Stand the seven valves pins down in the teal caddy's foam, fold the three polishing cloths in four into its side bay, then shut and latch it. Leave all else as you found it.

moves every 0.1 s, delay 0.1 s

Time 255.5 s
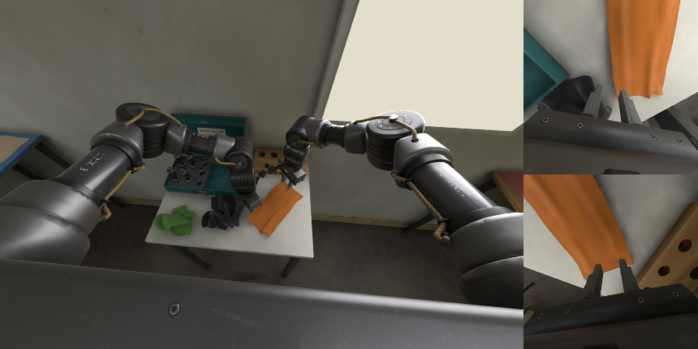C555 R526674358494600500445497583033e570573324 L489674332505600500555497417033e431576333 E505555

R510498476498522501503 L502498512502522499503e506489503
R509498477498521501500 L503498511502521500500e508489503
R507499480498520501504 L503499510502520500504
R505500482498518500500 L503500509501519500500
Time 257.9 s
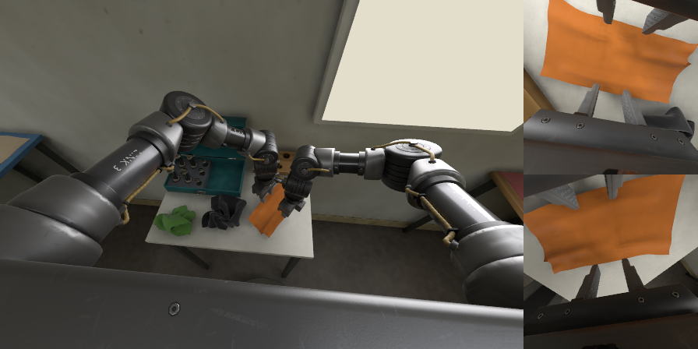C555 R526678330496600503561500579040e584586318 L505678346504600497439500421040e456569333 E505555

hold
R496502501500503500500 L501502500499502500500
R492504502501505501500 L501504501499505500500
R490506502501506501500 L501506501499507499500
R492507502501505501500 L500507501499506499500
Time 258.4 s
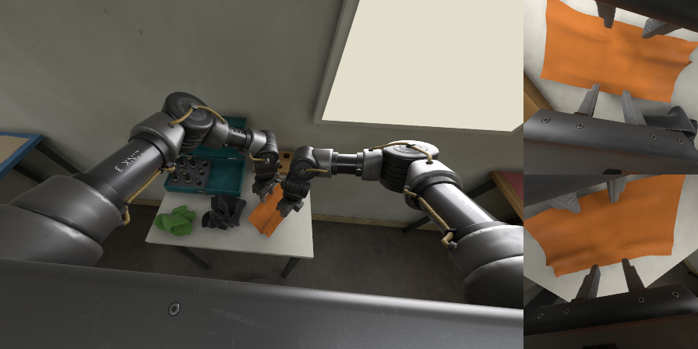C555 R524679330495600504564500576040e583587318 L505679346504600496436500423040e457570333 E505555

R495507501500504500500 L500507500
R498507500 L500507500
R500508500 L501508500e499511497
R500508500 L500508500e498513497
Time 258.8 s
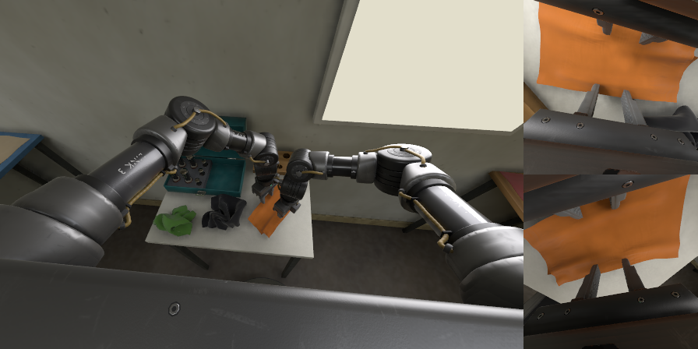C555 R522682331495600504568500573040e581590317 L505682346505600495433500426040e458572332 E505555

R500507500 L500508499
R500506500 L500507500
R500506499 L500506499
R500504499 L500503500
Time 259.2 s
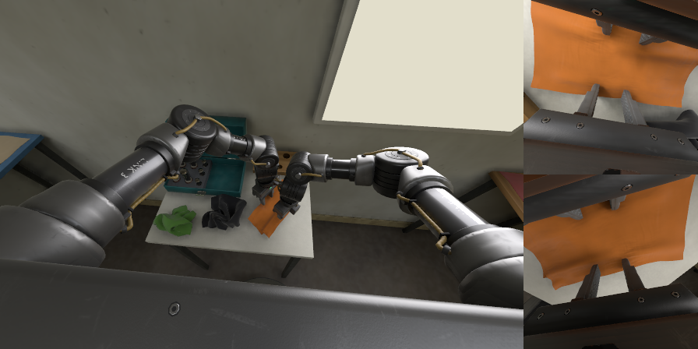C555 R522685331495600505568500573040e580591316 L505685346505600495433500426040e458576331 E505555

hold
hold
R500503500500500500494 L500502500500500500494
hold
hold
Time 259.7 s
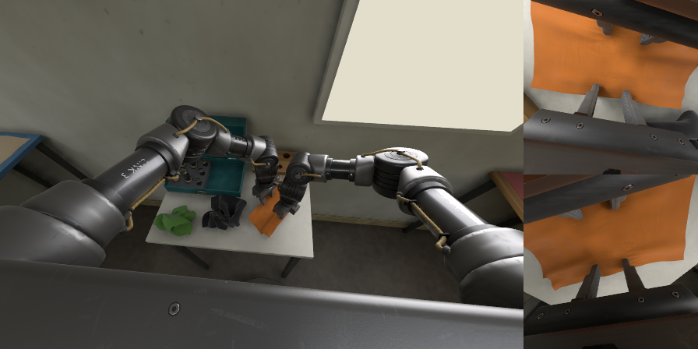C555 R522685331495600505568500574040e580592317 L505685347505600496433500426040e458576331 E505555

hold
R501503499500500500495 L500502500499500500495
hold
hold
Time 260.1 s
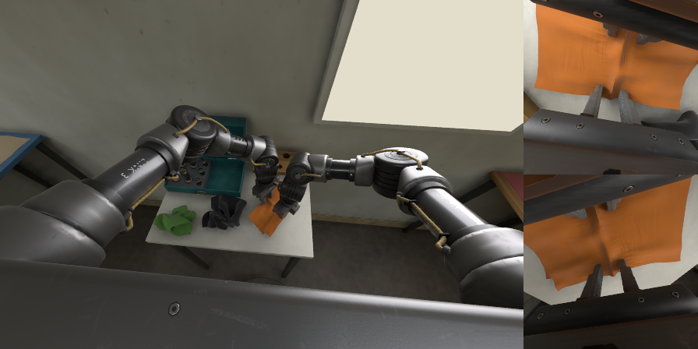C555 R522685331495600505568500574030e580592317 L505685347505600496433500426029e458576331 E505555

hold
R501503500500500500495 L499502500500500500495
hold
hold
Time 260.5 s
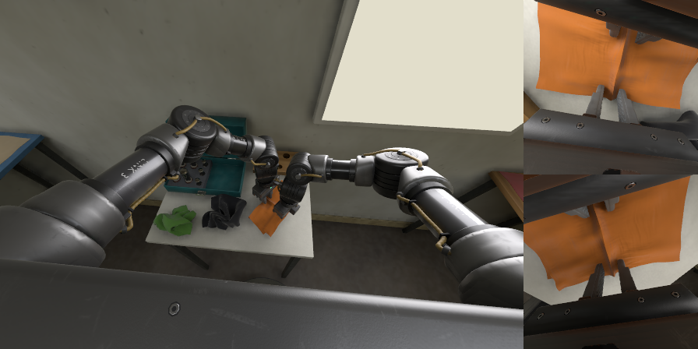C555 R522685331495600505568500574025e580592317 L505685347505600495433500426025e458576331 E505555

hold
R501503500500500500494 L499502500500500501495
hold
hold
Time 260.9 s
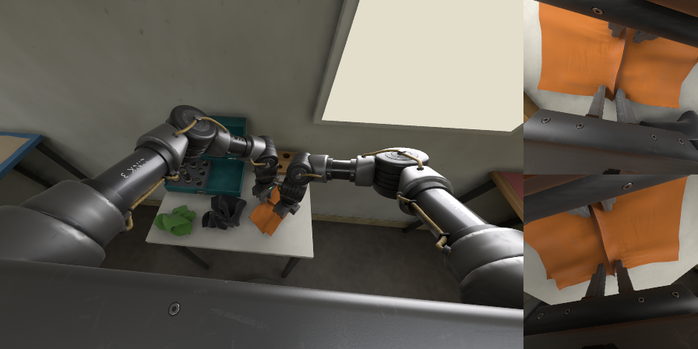C555 R522685331495600505568500574019e580592317 L505685347505600496433500426020e458576331 E505555

L500502500499500500500
R500503500500500500495 L500502500499500500494
hold
hold
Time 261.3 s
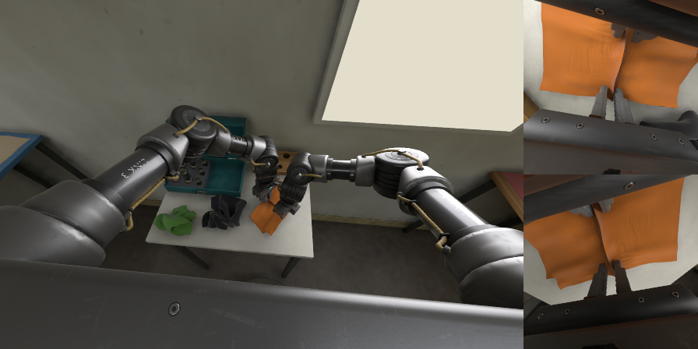C555 R522685331495600505568500574015e580592317 L505685347505600495433500426014e458576331 E505555

hold
R500503500500500500495 L499502500500500500496
hold
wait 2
R501503500500500500497 L500502500500500500497
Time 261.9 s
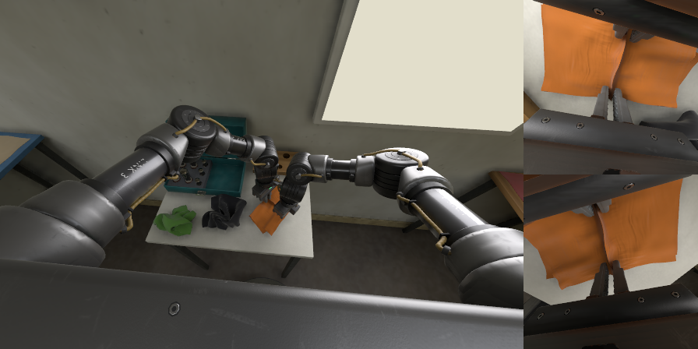C555 R522685331495600505568500574010e580592317 L505685347505600496433500426010e458576331 E505555

hold
L500502500
hold
L500502500499500500495
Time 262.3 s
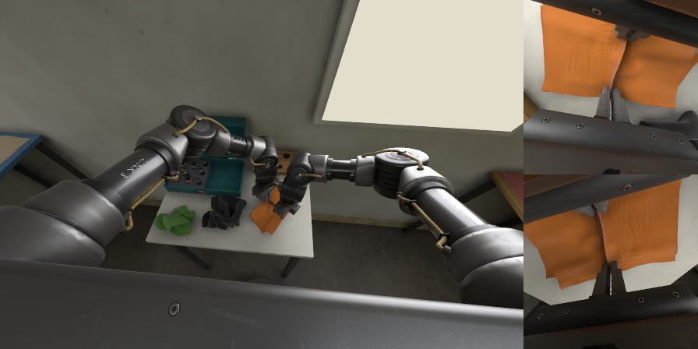C555 R522685331495600505568500574005e580592317 L505685347505600496433500426005e458576331 E505555

hold
hold
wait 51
R501501499501500501500
R501500499502500502500
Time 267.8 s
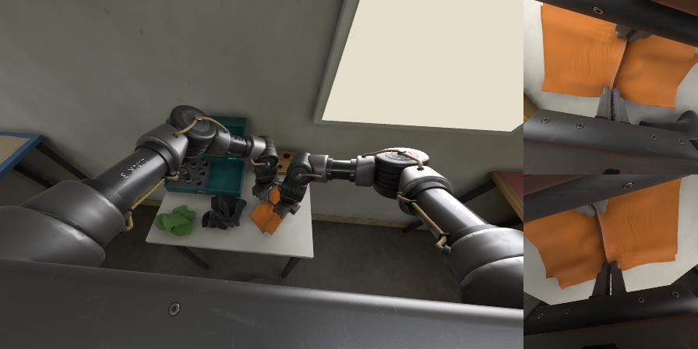C555 R522685331495600505568500574005e580592316 L505685347505600495433500426003e458576331 E505555

R501499500503500504495
R500498500503500504500
R499498501504500504500
R498499502504500504500
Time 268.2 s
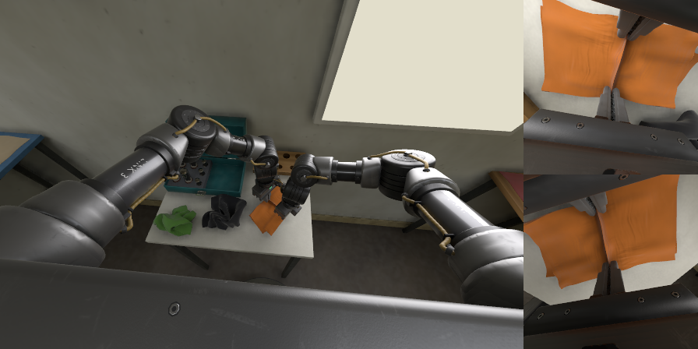C555 R522684331491599509568500574002e584592315 L505685346505600495433500426003e458576331 E505555

R497500503504500504500
R497500504504500504500
R497500504504500504500
R496500504504500504500
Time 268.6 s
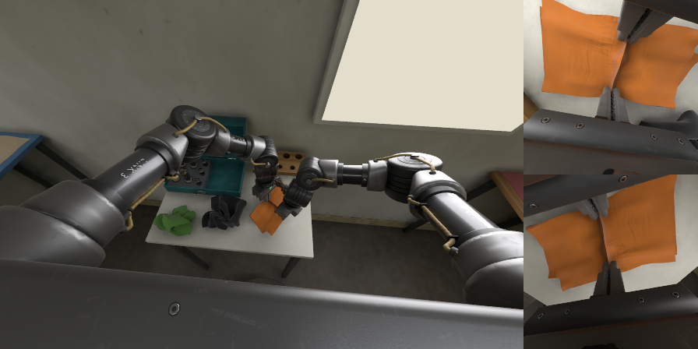C555 R521684331486598514568500574002e588593314 L505685346505600495433500426003e458576331 E505555

R496501504503500504500
R496501504503500504500
R497501504502500503500
R497500502502500502500
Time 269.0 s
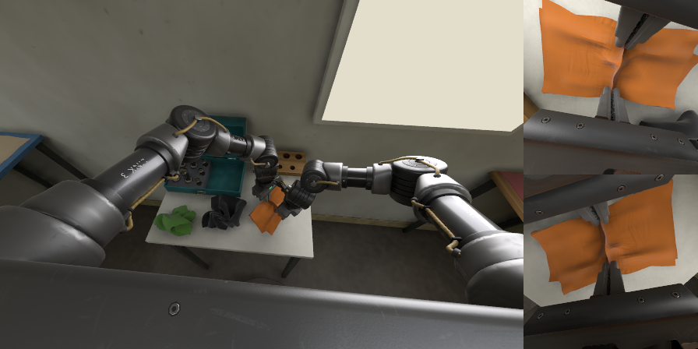C555 R520684333480596518568500574002e591594312 L505685347505600495433500426003e458576331 E505555

hold
hold
hold
R499501501499501499500
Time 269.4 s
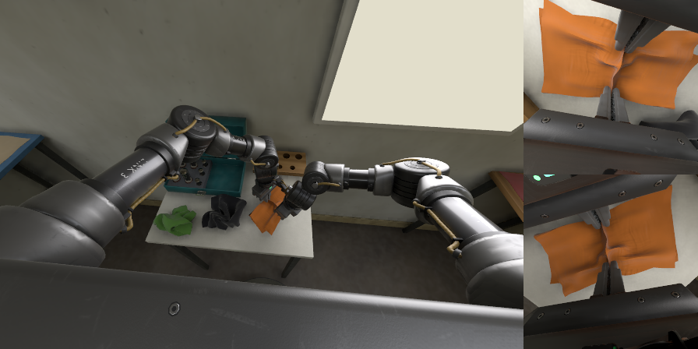C555 R519684333479596520568500574002e592595312 L505685347505600495433500426003e458576331 E505555

R499501501497502497500
R498501501495503495500
R497501502494504494500
R498501502494504494500
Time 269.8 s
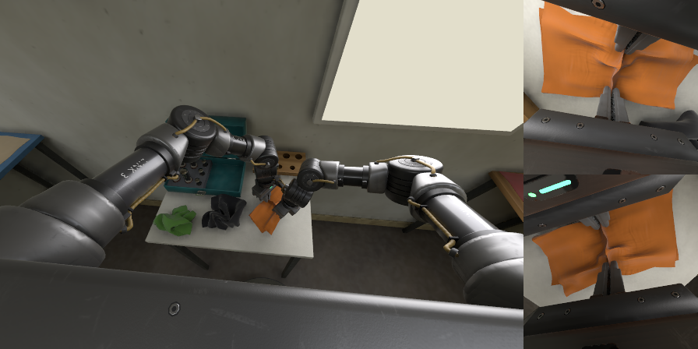C555 R519684334483597516570500572002e588594313 L505685347505600495433500426003e458576331 E505555

R498500501495504494500
R499500500496503495500
R499500500497503497500
R500501501
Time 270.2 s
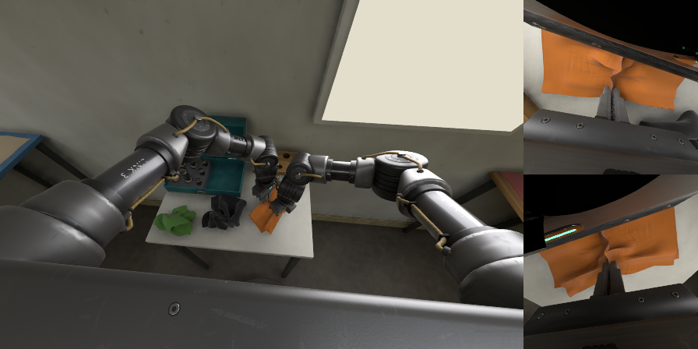C555 R518684334491599510573500568002e580593316 L505685346505600495433500426003e458576331 E505555

R499502501
hold
R500503501499500499510
R500502501499500499506
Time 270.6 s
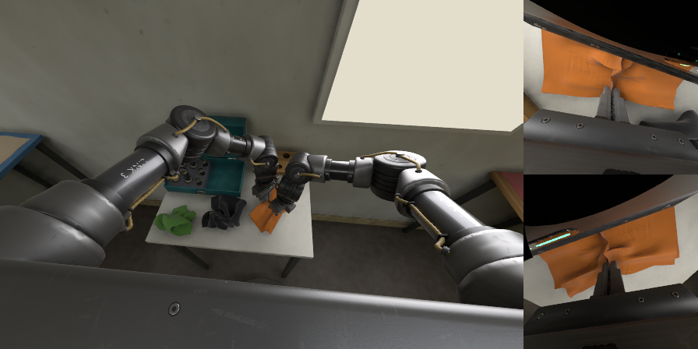C555 R518684334491599510574500567002e579593316 L505685347505600495433500426003e457576331 E505555

R499502501499500499509
hold
hold
hold
R500501500500500500506
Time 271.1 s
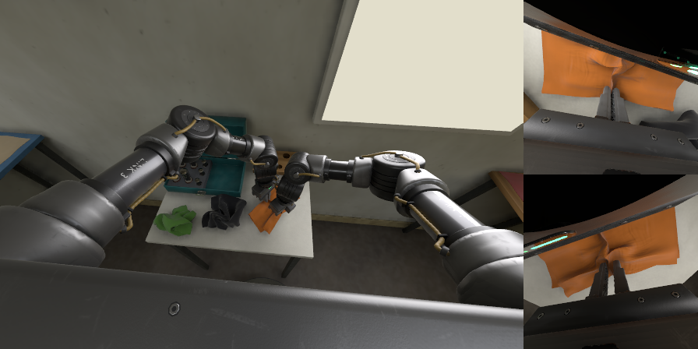C555 R518685334492599509574500567011e579593316 L505685347506600495432500426003e457576331 E505555

hold
R500501500499500500506
hold
R499501501500500499506
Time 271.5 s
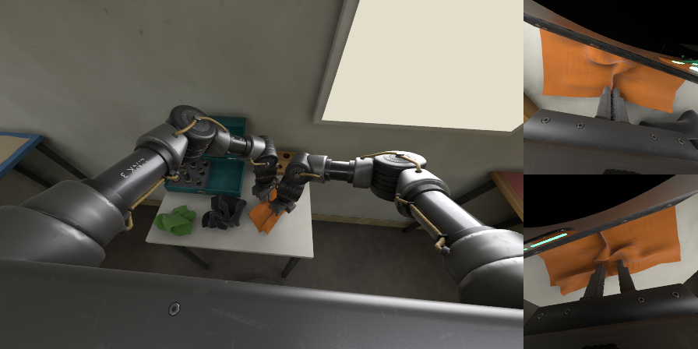C555 R518685334491599509574500567023e580593316 L505685347505600495432500426003e457576331 E505555

hold
R499501501500500500505
R500501500499500500500
R500501500499500500506
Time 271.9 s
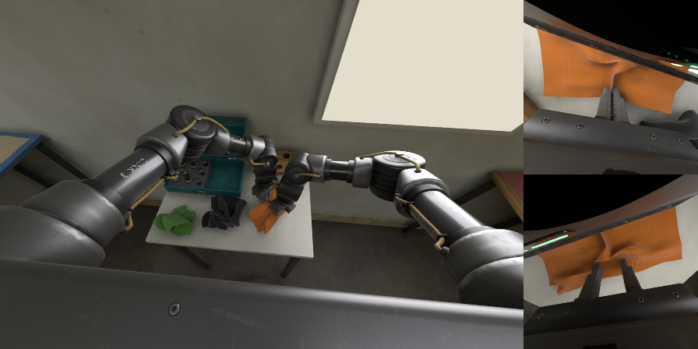C555 R518685334491599510574500568034e579593316 L505685347506600495432500426003e457576331 E505555

hold
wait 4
R500499500
R500497500e498495503
R500496500
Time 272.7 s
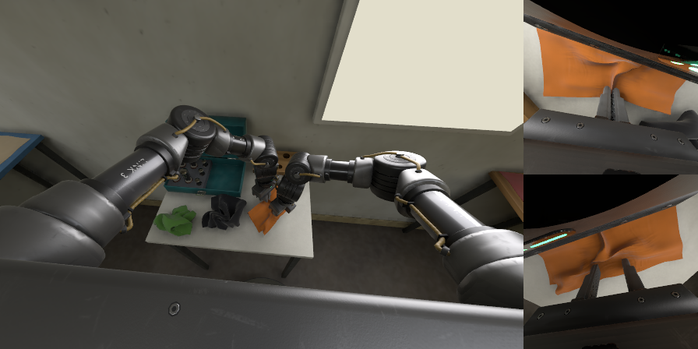C555 R518685334491599509574500568040e580593316 L505685347505600495432500426003e457576331 E505555

R500496500
R501497500
R502498499
R503499499
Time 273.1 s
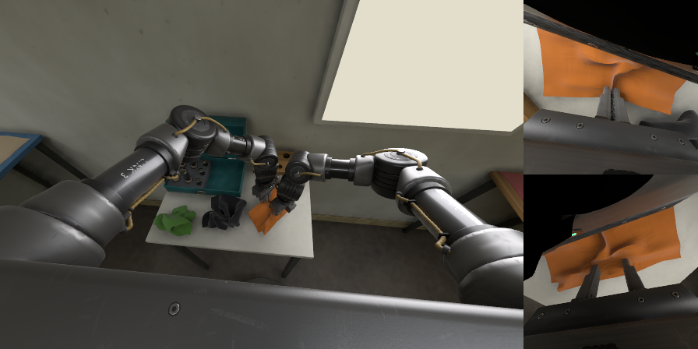C555 R518683334491599509574500568040e580592316 L505685347505600495433500426003e458576331 E505555

R503499498
R503500498
R503500498
hold
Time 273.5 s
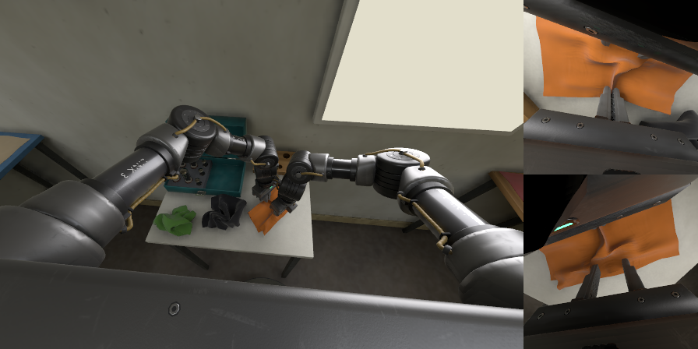C555 R519683333491599509574500568040e581592316 L505685347505600495433500426003e458576331 E505555

R501500499
hold
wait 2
R502501499501499500500
R503501498502498501500
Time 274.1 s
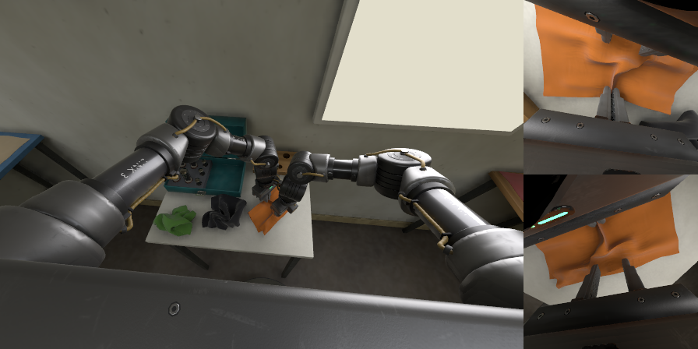C555 R519683333491599509574500568040e581592316 L505685347505600495433500426003e458576331 E505555

R504501497503497503500
R503501497503497503500
R503502497503497503500
R501503498502497502500
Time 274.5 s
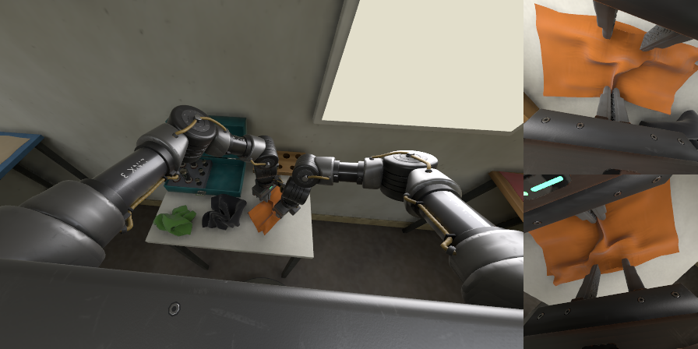C555 R521683332489599512571500570040e585593315 L505685347505600495433500426003e458576331 E505555

R501504499
R500504500
R500504500
R500504500
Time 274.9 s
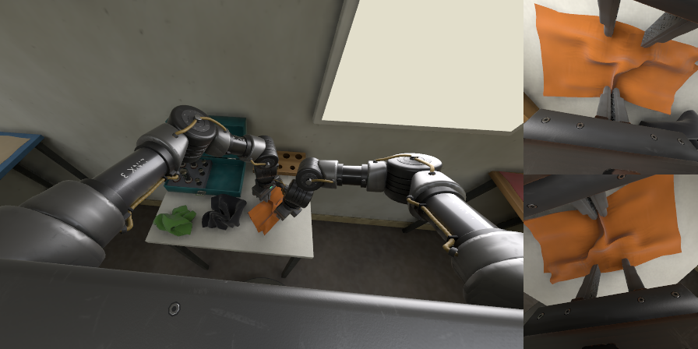C555 R521684331487598513570500572040e587594314 L505685347505600495433500426003e458576331 E505555

hold
hold
R501502500500500500494
hold
hold
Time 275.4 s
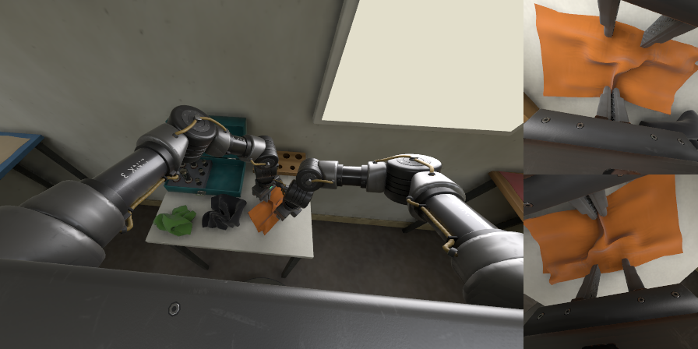C555 R521685331486598513570500572040e588594314 L505685347505600495433500426003e458576331 E505555

hold
R500502500500500500495
hold
R500502501500500500495
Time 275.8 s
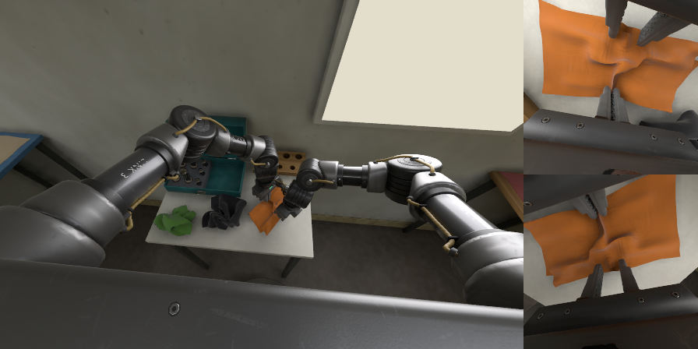C555 R521685331486598513569500572029e588594314 L505685347505600495433500426003e458576331 E505555

hold
R501502501500500499495
hold
hold
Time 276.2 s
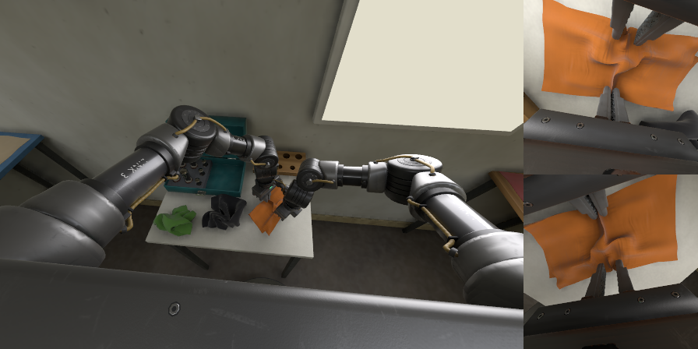C555 R521685331486598513569500572020e588594314 L505685347505600495433500426003e458576331 E505555

hold
R501502500500501500495
hold
hold
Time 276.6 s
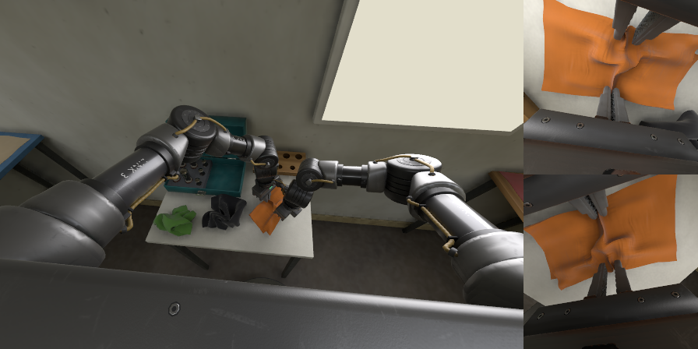C555 R521685331486598513569500572015e588594314 L505685347505600495433500426003e458576331 E505555

hold
R500502500500500500495
hold
hold
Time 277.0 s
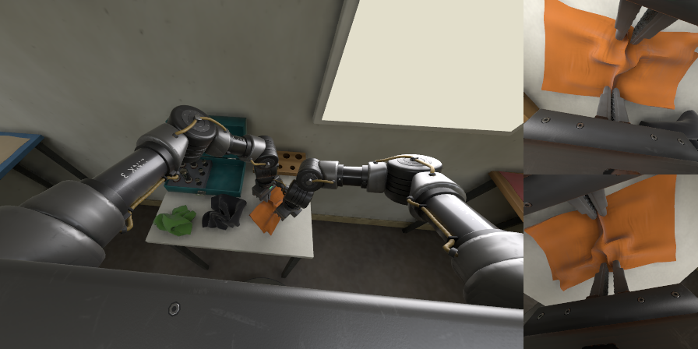C555 R521685331486598513570500572010e588594314 L505685347505600495433500426003e458576331 E505555

hold
R500502500500500499497
hold
R500503500
hold
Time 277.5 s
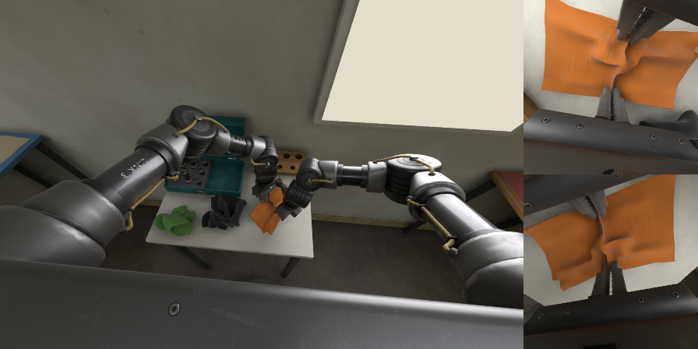C555 R521685331487598514570500572006e587594314 L505685347505600495433500426003e458576331 E505555

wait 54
R500499500 L500498500
R500495500500499500500 L499494500
R499490501 L499489501
R499487501500499501495 L499486500
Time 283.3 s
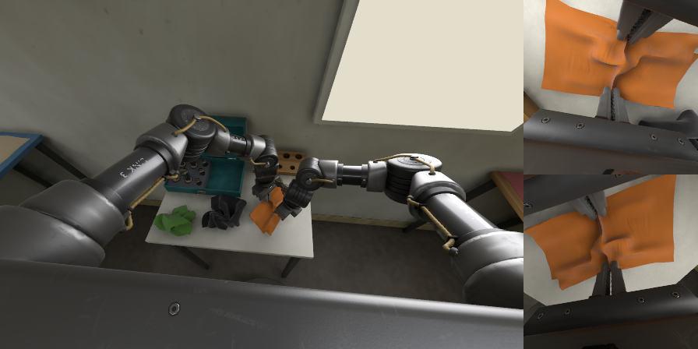C555 R521684331487598513569500572005e588593314 L505684346505600495432500426003e457576331 E505555

R499484500 L499484500
R500484500 L499484500
R499483501501499500500 L499483501
R499483501 L498483500
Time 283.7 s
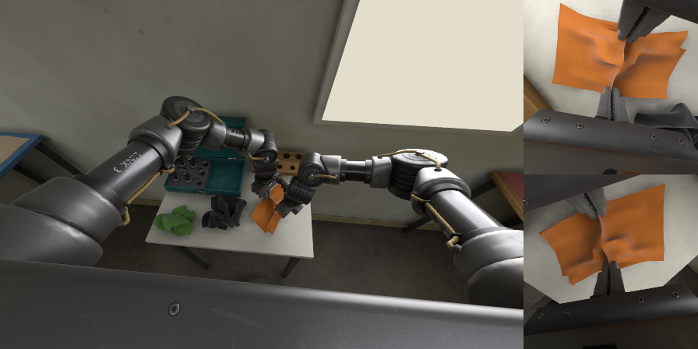C555 R521678331486598513569500573002e589590315 L505678347505600495433500426003e455571333 E505555

R498482501500499500500e502487506 L498482500500499500500
R499482501500499500500e501486506 L498481501
R499483501500498500500e501488505 L498482500
R498483502500498501500e502489504 L498482501500499500500
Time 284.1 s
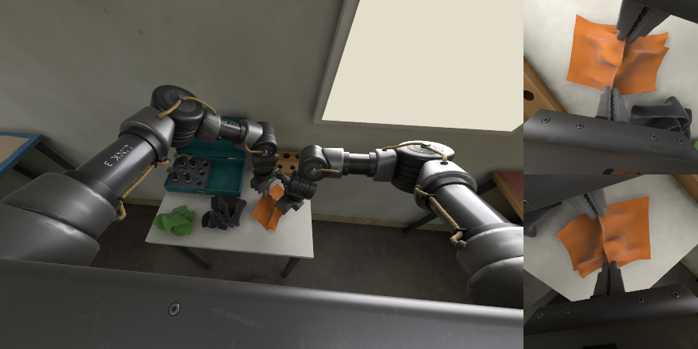C555 R521671331485598514568500574002e589586317 L504671347505600495433500426003e453566334 E505555

R497483502501497501500e500490504 L497483501
R496482504502497500500e499488505 L494482502501498500500
R493482505502496500500e496487506 L491482502501496500500
R491481507502495501500 L489481503501495500500
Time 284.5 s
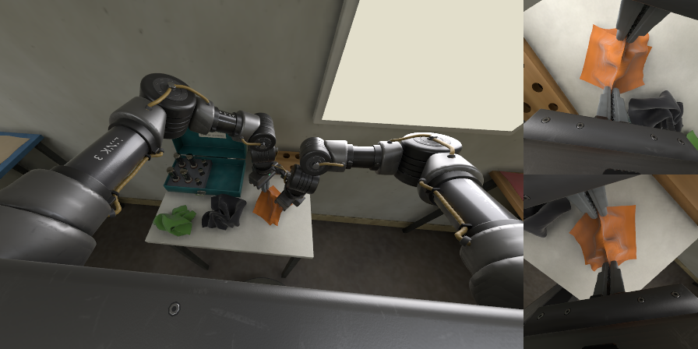C555 R519664332484598515565499576002e589581319 L502664347505600496434500425003e449561335 E505555

R488480508503494501500 L486480504502494500500
R487479509503493501500 L484480505502494499500
R485479510504492501500 L482480506503493499500
R485480511504492501500e495492504 L482480506502492499500e478483502
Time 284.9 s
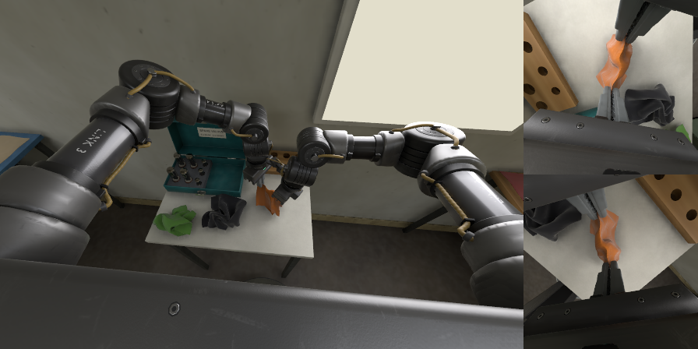C555 R515656335482597517559497581002e587576321 L498656349506600499440503420003e442555337 E505555

R484480512504492501500e492487505 L481480506503491499500
R484481512504492501500e490484506 L481481506503491499500
R485482512504492501500 L482482505503492500500
R485484510504492501500 L482484505502492500500
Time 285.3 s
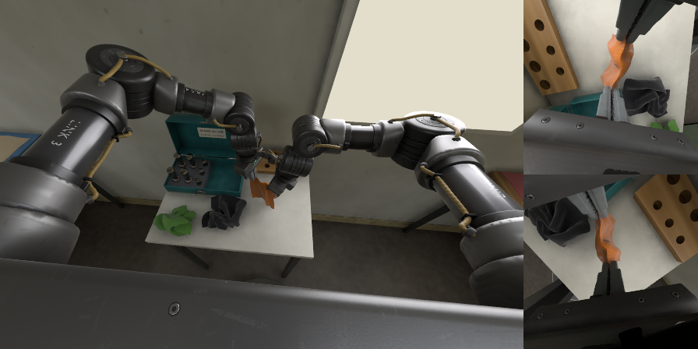C555 R509649340478596520550494586002e584571323 L490649351507600504450507414003e433549337 E505555

R487484509504493501500 L484484505502493500500
R488486508504494501500 L486487505502494499500
R491489507503495501500 L489489504502495499500
R493491505502496500500 L491492503501496500500
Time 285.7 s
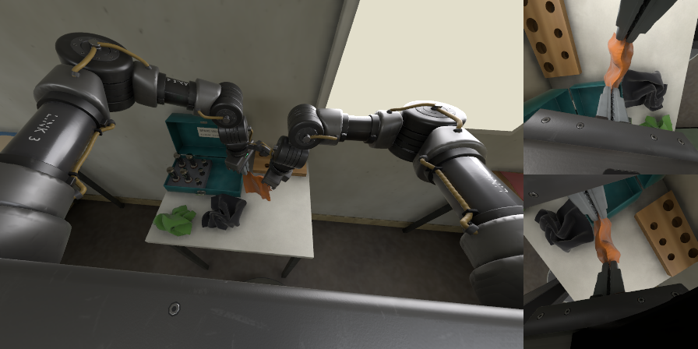C555 R504642344475594522542490590002e581567324 L484642353507599508458510410003e426545336 E505555

R496495503 L495495501501497500500
R498498501500499500500
hold
hold
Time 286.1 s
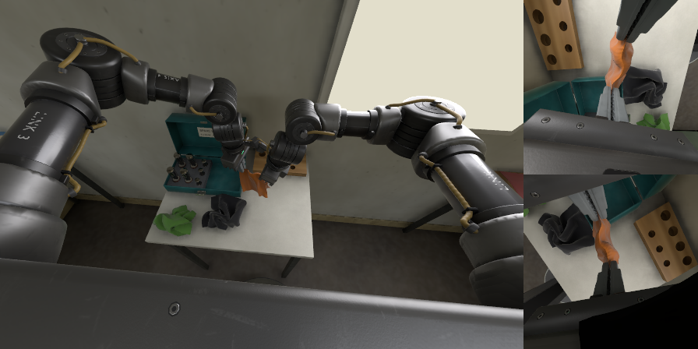C555 R502640345474594523539488591002e579565325 L482640354507599509462512408003e423543336 E505555

L500500500
hold
hold
hold
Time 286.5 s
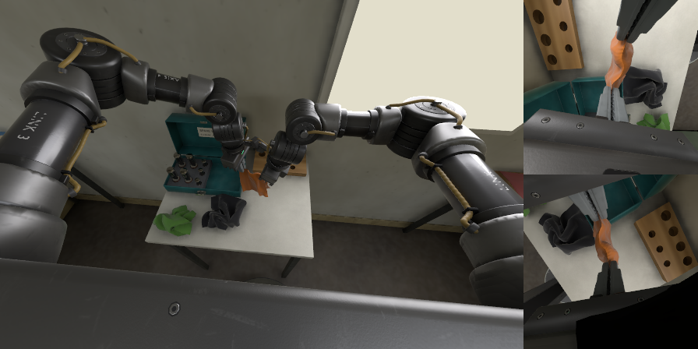C555 R502640345474594523539488592002e580565325 L481640354507599509462512408003e423543336 E505555

hold
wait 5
R495500505502498500500 L494499504501499500500
R489500510503496501500 L488499508502497500500
R483499515504495501500 L481499512503495499500
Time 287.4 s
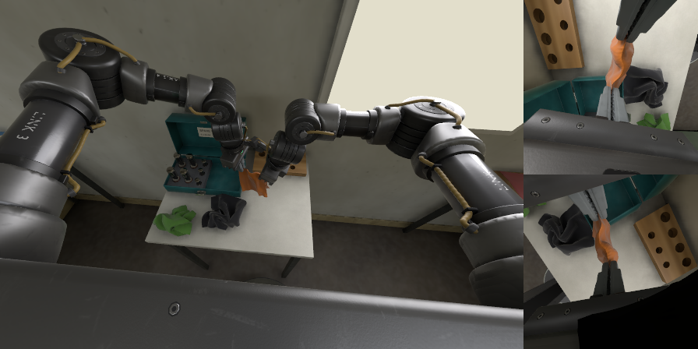C555 R501640346474593524537487592002e579565325 L480640355507599510462512408003e423543336 E505555

R480499518505494502500 L478500514504494499500
R477499520506493502500 L475499515505494499500
R477499521506493502500 L475499516505494499500e478497495
R477498522506493502500 L475498517505494499500
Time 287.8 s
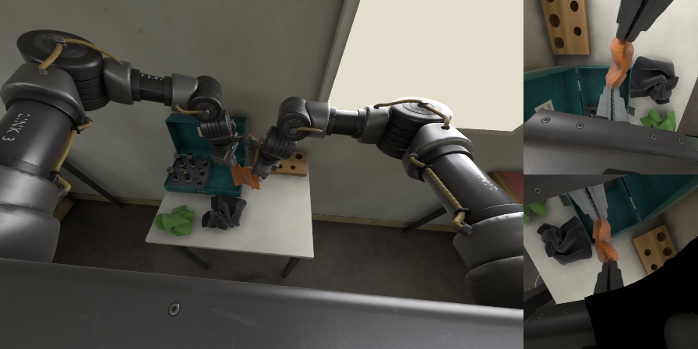C555 R493640353469591527530482594002e575566325 L472640360507598516470518406003e416543335 E505555

R477498522506493502500 L475499518505493499500
R477499521506494502500 L476499517505493499500
R479499520505494501500 L477500516505494499500
R480499520505494501500 L479499516504495499500
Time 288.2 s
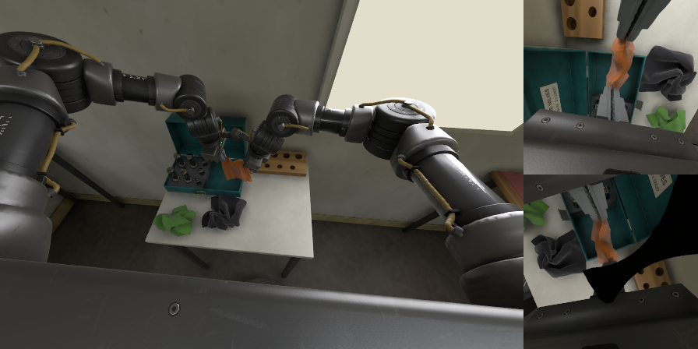C555 R484640362465588531522476595002e568566326 L462640367507597523478524405003e407543332 E505555

R482499520505495501500 L481500516504495499500
R482500520505495501500 L482500516504496499500
R483500520505495501500 L482501516505496499500
R483500519505495501500 L482501517505496499500
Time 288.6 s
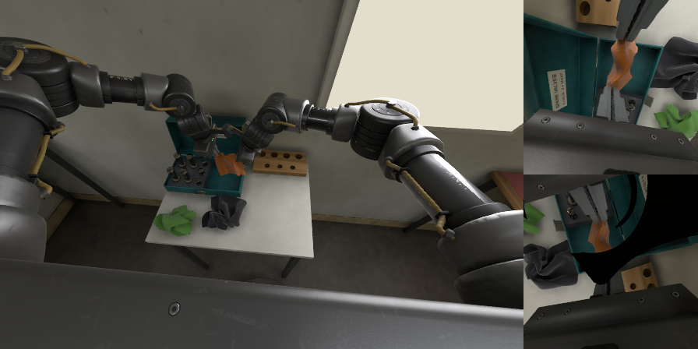C555 R476640370461586533515470594002e561567325 L454640373507596529484529406003e401544330 E505555

R483500519505496501500e480497499 L483501516505495499500e489501495
R485501518504496500500 L484500515504496499500e491500496
R487500516504496500500 L486500513504496499500e491502496
R489501513503497500500 L489501511503497499500e492502496
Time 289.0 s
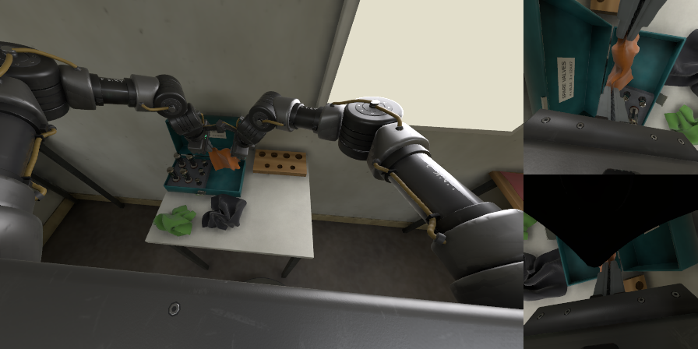C555 R470640377459584536510465593002e553566325 L448640379506594535490535407003e397545329 E505555

R492500510503498501500 L492501508502498499500
R495500505 L496500505
R499500502501499500500
hold
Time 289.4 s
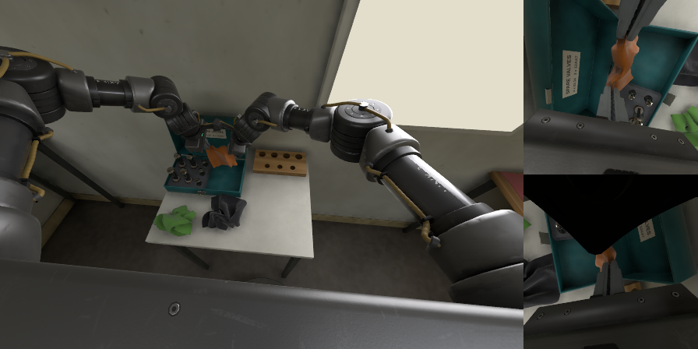C555 R467641380457582537508462592002e549566324 L445641382507593537492537408003e395546328 E505555

hold
hold
hold
hold
